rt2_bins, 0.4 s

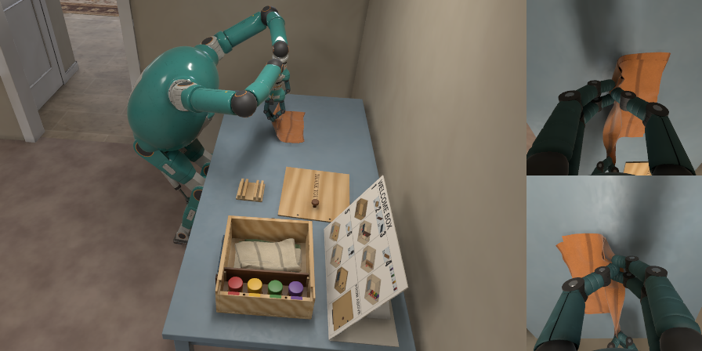R 449 -116 102, 5 -1 -100, -100 2 -5, 0, tips 0 -1 142, 12 5 145, -12 1 144. L 454 77 102, 5 1 -100, 100 -1 5, 0, tips 0 4 143, 12 -7 145, -12 -6 145. Base. Camera 570 -1727 1090, -8 77 -63, 99 13 4

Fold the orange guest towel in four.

0 101 128 103 128 131 128 255 128 128 128 128 128 128 128 128 128 101 128 103 128 133 128 255 128 128 128 128 128 128 128 128 128 128 128 128
